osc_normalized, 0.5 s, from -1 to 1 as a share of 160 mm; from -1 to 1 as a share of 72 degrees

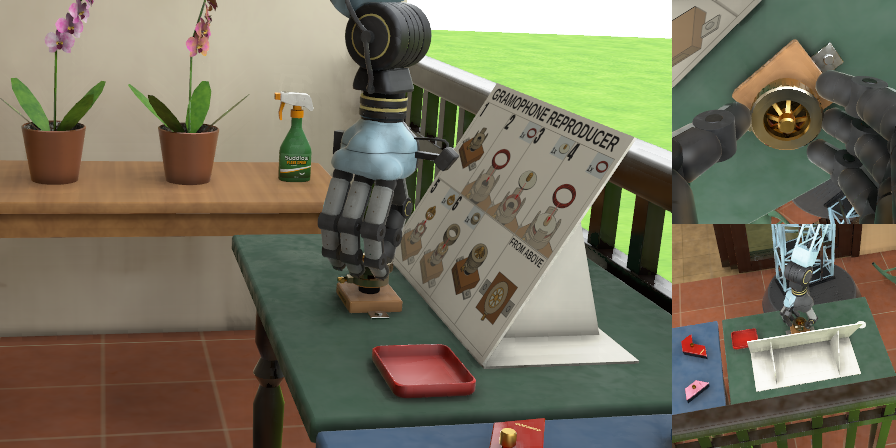R 607 -329 67, -1 0 -100, -82 -57 1, 53, tips 0 -37 176, 30 31 177, 0 39 178, -30 31 177. Camera -1 -1462 453, 42 87 -26, 90 -42 5

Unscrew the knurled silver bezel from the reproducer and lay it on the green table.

[-0.006, 0.000, -0.001, 0.009, -0.002, 0.792, 0.50, 0.000, 0.007, -0.001, 0.000, -0.007, 0.000, 0.000, -0.009, 0.002, 0.000, -0.011, -0.001]
